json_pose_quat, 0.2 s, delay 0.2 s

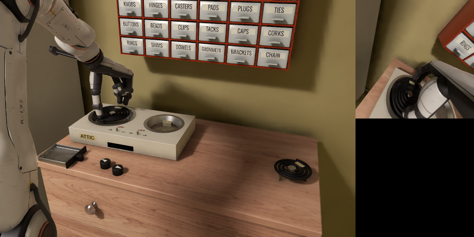R 562 451 96, 1 0 -100, 97 24 1, 96, tips 21 8 177, 34 125 178, 9 126 178, -14 57 93, -30 56 84. Base. Camera 7 -363 505, 66 61 -43, 68 -74 0
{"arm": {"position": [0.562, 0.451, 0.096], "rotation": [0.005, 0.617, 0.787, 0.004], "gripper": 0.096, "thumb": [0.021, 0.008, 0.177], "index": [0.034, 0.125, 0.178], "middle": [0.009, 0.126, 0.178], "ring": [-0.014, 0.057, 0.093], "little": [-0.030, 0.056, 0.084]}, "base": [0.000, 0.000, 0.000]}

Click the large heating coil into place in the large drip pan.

{"arm": {"position": [0.561, 0.452, 0.094], "gripper": 0.070, "thumb": [0.023, 0.027, 0.176], "index": [0.033, 0.113, 0.178], "middle": [0.009, 0.115, 0.177], "ring": [-0.014, 0.058, 0.090], "little": [-0.029, 0.056, 0.080]}}
